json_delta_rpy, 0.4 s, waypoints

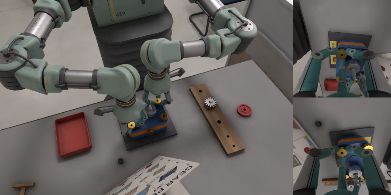R 484 -126 96, 0 0 -100, -80 59 0, 20, tips 0 -18 145, 15 10 145, -16 10 145. L 417 -6 97, -1 0 -100, 82 57 0, 20, tips 0 18 145, 16 -9 145, -15 -8 145. Base. Camera 864 -162 763, -57 15 -80, 31 95 -5

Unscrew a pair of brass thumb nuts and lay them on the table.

{"right": {"rotation": {"roll": 0.0, "pitch": 0.0, "yaw": -23.2}, "grip": 0.16, "thumb": {"thumb_x": 0.0, "thumb_y": -1.0, "thumb_z": 0.0}, "index": {"index_x": 1.4, "index_y": 1.2, "index_z": 0.3}, "middle": {"middle_x": -1.0, "middle_y": 0.0, "middle_z": 0.0}}, "left": {"rotation": {"roll": 0.1, "pitch": -0.1, "yaw": -23.2}, "grip": 0.17, "thumb": {"thumb_x": 0.0, "thumb_y": 2.3, "thumb_z": 0.2}, "index": {"index_x": 1.4, "index_y": -1.3, "index_z": 0.2}, "middle": {"middle_x": -2.3, "middle_y": -1.0, "middle_z": 0.1}}, "base": {"forward": -0.1, "left": 0.0, "turn_left": 0.0}}
